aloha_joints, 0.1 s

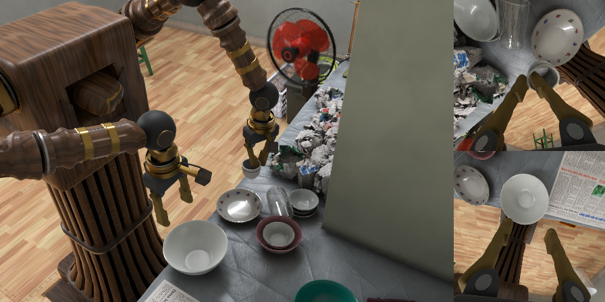R joints 107 28 71 105 101 73 -106, 438 -84 211, 1 5 -100, 0 -100 -5, 60. L joints 128 -10 -9 103 29 -30 -47, 453 230 122, -5 -2 -100, -40 -91 4, 4. Torso joints 330. Camera 886 -481 829, -47 62 -63, 81 58 -4
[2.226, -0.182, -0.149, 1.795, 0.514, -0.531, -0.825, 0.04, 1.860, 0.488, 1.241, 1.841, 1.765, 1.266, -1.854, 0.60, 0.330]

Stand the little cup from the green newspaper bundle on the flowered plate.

[2.215, -0.281, -0.083, 1.767, 0.475, -0.519, -0.666, 0.00, 1.933, 0.673, 1.231, 1.922, 1.796, 1.347, -1.962, 0.60, 0.330]
